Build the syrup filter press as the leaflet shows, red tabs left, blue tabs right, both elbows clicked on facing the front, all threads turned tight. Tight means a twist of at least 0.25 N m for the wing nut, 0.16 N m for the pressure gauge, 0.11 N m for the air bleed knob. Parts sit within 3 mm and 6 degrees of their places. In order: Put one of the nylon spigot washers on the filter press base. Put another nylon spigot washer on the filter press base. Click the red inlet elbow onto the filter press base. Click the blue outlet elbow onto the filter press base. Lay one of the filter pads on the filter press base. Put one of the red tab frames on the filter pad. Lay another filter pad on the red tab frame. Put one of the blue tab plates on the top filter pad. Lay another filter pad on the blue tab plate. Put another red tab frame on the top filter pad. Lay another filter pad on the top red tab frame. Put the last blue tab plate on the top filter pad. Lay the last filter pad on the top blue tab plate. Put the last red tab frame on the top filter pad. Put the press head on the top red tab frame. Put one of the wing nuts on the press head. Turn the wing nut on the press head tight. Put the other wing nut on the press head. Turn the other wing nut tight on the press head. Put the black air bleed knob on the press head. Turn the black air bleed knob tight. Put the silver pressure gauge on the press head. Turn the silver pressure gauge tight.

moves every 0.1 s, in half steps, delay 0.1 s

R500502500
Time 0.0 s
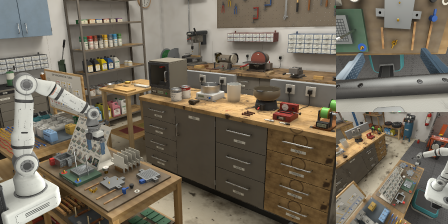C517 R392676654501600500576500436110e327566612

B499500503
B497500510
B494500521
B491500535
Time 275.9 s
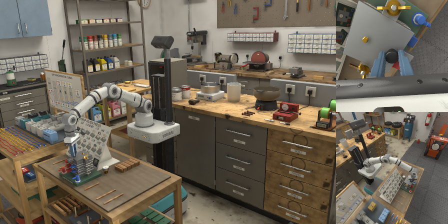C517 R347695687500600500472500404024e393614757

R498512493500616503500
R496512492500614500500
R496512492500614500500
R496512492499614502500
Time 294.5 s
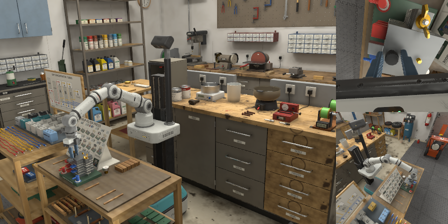C517 R347697687499600501527500596033e393615756

R495504494500410500500
R496502495500442500500
R496502495
hold
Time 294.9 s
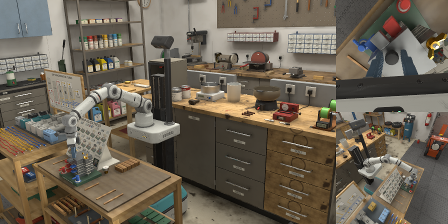C517 R347697687499600500484499599033e393615756

hold
R496502495500500500467
R496502495500508500500
R495502494500540500500
R495502494500574500500
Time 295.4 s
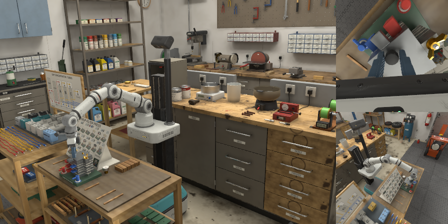C517 R347697687499600500485500599025e393615756

R495502494500594500500
R495502494500598500500
R495504494500596500500
R495504494500596500500
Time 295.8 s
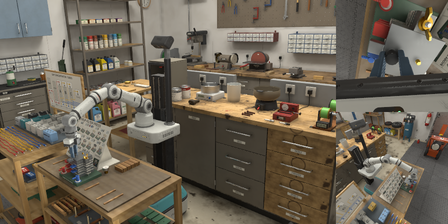C517 R347697687499600500551500586023e393615756

R496504495500598500500
R496504495502598501500
R496504495502596501500
R496504495500590500500
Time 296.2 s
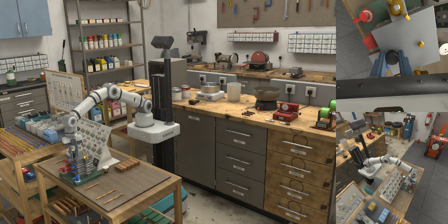C517 R347697687500600500591500541023e393615756

R496504495500560500500
hold
hold
hold
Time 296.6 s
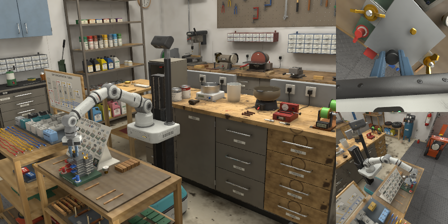C517 R347697687500600500600500499023e393615756

R496504495500520500500
R496504495500534500500
R496504495502530501500
hold
